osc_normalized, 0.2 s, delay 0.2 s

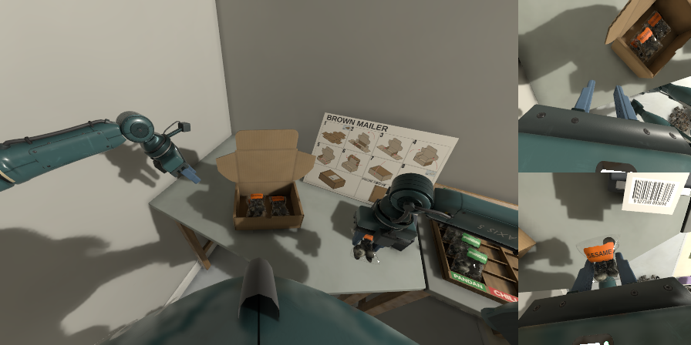R 324 -290 98, -1 0 -100, -35 -94 0, 39. L 509 208 178, 19 -34 -92, -83 -55 4, 35. Base. Head 0 43. Camera 111 -1 560, 73 0 -68, 0 -100 0

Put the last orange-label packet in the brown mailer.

[0.187, 0.224, 0.055, 0.000, 0.003, 0.104, 0.31, 0.000, 0.000, 0.000, 0.000, 0.000, 0.000, 0.36, 0.000, 0.000, 0.000, 0.000, 0.000]
